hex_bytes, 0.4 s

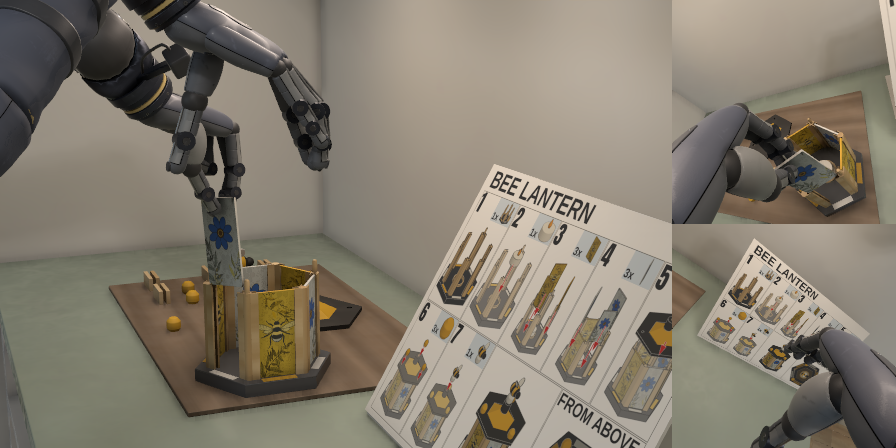R -80 156 955, 0 100 0, 97 0 26, 96, tips 15 -12 123, 21 106 124, 4 106 125, -13 107 122, -28 104 102. L -132 250 1218, 15 99 1, -67 11 -73, 0, tips 15 -39 123, 23 -53 125, 7 -52 125, -10 -43 56, -22 -42 51. Camera 470, 0 22 98, 100 1 0

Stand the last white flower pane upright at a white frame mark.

80080080080080080000080080080080080080080080080080080080080080080080D80785E7FD764811FFF800800800800800800800800800800800800800800800
